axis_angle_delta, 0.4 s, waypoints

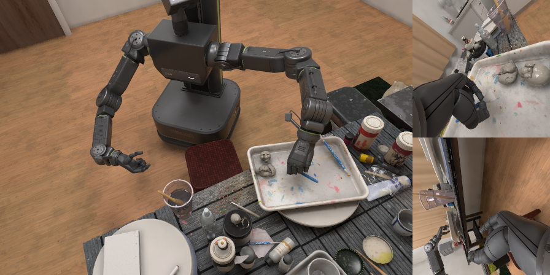R 567 30 -16, -39 79 47, 39 61 -69, 28, tips 13 12 105, 12 67 105, 5 37 62, -9 34 55, -18 33 50. L 513 572 87, 4 10 -99, -97 22 -2, 0, tips 15 -31 90, 16 -45 91, 6 -37 54, -8 -35 48, -18 -35 44. Camera 1023 529 859, -56 -27 -78, -35 93 -8

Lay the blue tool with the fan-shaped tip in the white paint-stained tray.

right position: 0.0 0.0 0.0; gripper: 2.8; thumb: 0.0 0.0 0.0; index: 0.0 0.0 0.0; middle: 0.0 0.0 -0.1; ring: 0.0 0.0 -0.1; little: 0.0 0.0 0.0
left position: 0.0 -0.1 -2.9; thumb: 0.0 -0.3 -0.1; index: 0.1 0.4 -0.2; middle: 0.0 0.0 0.0; ring: 0.0 0.0 0.0; little: 0.0 0.0 0.0
